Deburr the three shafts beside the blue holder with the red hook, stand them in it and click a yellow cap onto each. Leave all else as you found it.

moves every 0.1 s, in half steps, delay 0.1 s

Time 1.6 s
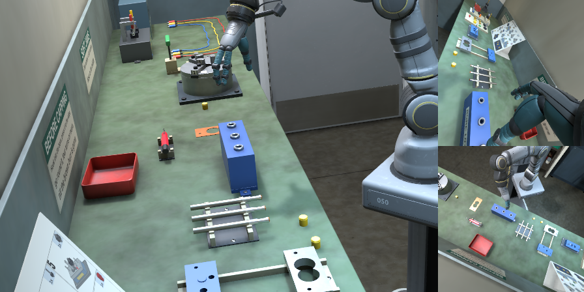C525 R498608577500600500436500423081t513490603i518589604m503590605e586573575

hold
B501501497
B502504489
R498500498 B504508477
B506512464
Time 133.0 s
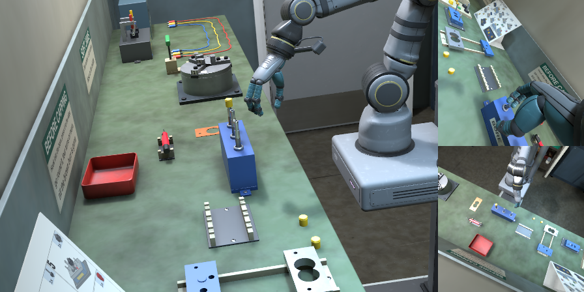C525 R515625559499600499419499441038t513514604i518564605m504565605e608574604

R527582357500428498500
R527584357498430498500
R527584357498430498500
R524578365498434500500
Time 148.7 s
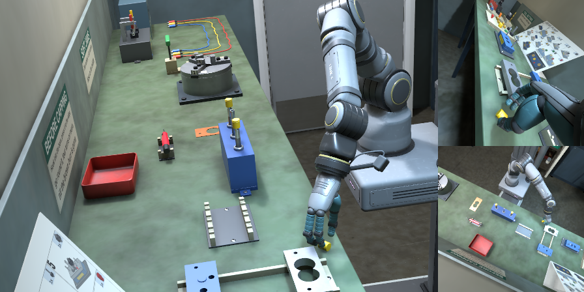C525 R532661489500600500434500425026t513520605i518558605m503558605e558585583

R498520502
R498514502
hold
R500504502
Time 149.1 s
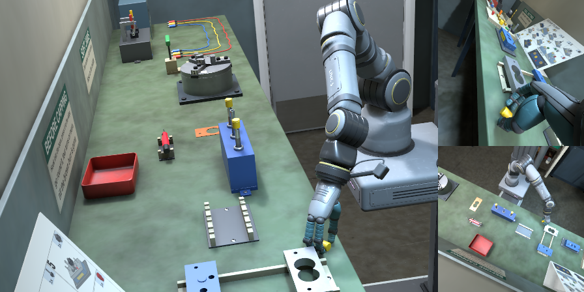C525 R532665489500600500433500426026t513520605i518558605m503558605e558585582

hold
Rm500501500
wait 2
R498498502t500506500i500496500m500495500
R498498502502498500500
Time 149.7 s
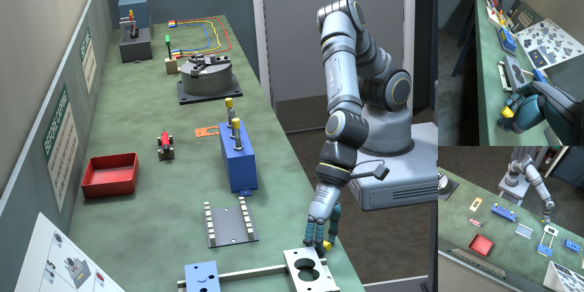C525 R532665489500600499433500426026t513520605i518558605m503558605e558585581

Rt500505500i500495500m500495500
Rt500505500i500495500m500495500
R500498502500500500500t500505500i500495500m500495500
Rt500501500i500499500m500499500
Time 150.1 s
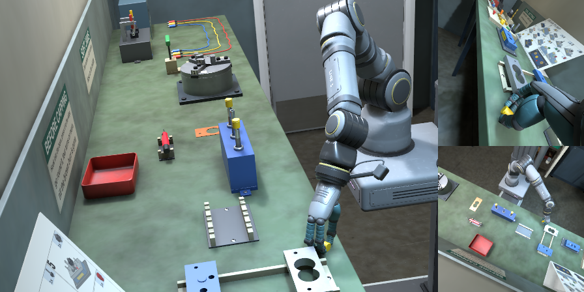C525 R532665489500600500434500425015t513526605i518553605m503553606e558586581

Rt500507498i500497499m500498499
Rt501514495i499493497m500497498
Rt501517493i499490496m500495497
Rt501516494
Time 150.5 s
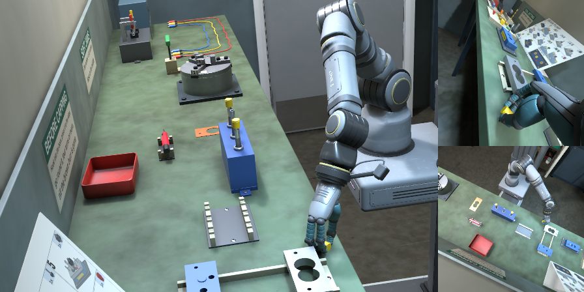C525 R532665489500600500434500425012t513527605i518552605m503552606e558586581

R498486502i500489496m501493497e496500506
R496462504t501516495e498494514
R486438512
R467422525
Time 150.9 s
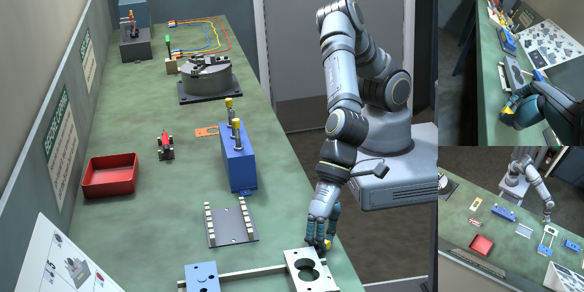C525 R532663489500600500434500425011t513528604i518552605m504551605e557585582

R447420538
R428424550
R424432552
R432444548
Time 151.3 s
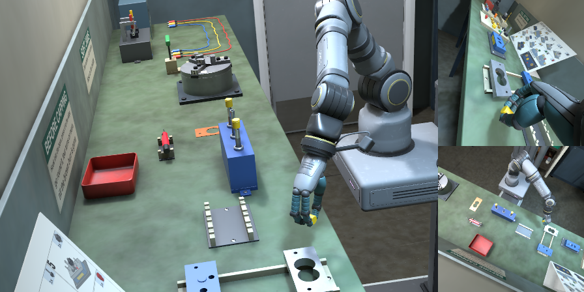C525 R525651494500600500434500425011t513527605i518551605m504551605e558582589

R453462535
R473478519
hold
hold
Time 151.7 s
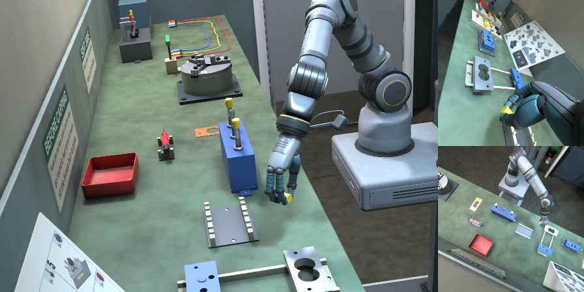C525 R516643500500600500434500425011t513527605i518551605m504551605e557581594

hold
B499499500
B495492500
B488479500
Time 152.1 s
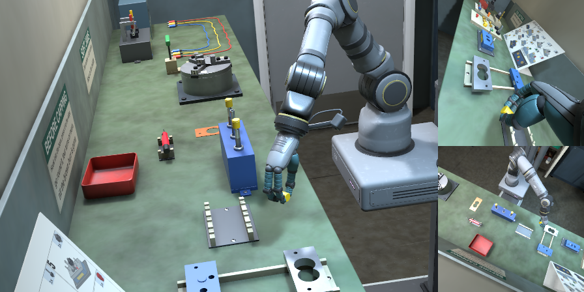C525 R516643500500600500434500425011t513527605i518551605m504551605e557581595

B481464500
B475454499
B473451499
R500500502 B474455499
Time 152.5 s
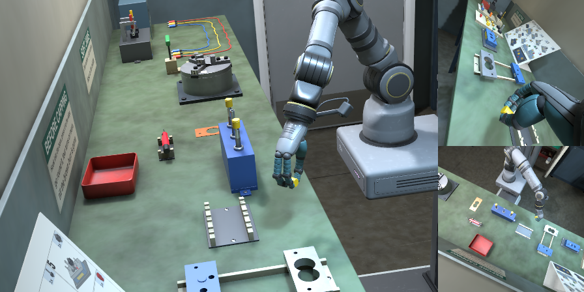C525 R522643516500600500433500425011t513527605i518551605m504551605e563581607

B480465500
B488480500
hold
hold
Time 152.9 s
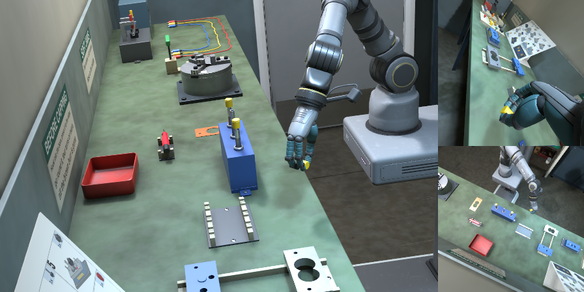C525 R528643529500600500433500425011t513527605i518551605m504551605e570581623

hold
hold
Rt502517494i499490497m500494498
hold
